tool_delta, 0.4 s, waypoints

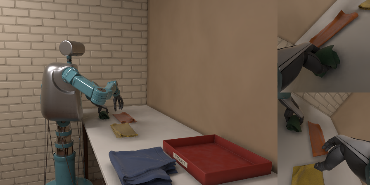R -163 387 1811, 0 100 0, 40 0 92, 60, tips 15 10 124, 21 84 126, 4 84 125. L -312 499 2004, 0 100 0, -89 0 -45, 20, tips 15 -30 124, 21 -66 125, 4 -65 125. Base. Camera 520, 0 14 99, 100 -1 0

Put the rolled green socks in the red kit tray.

R500500500500500500501t500500500i500500500m500500500 L500500494500500500499t500500501i500501500m500501499 B500500500
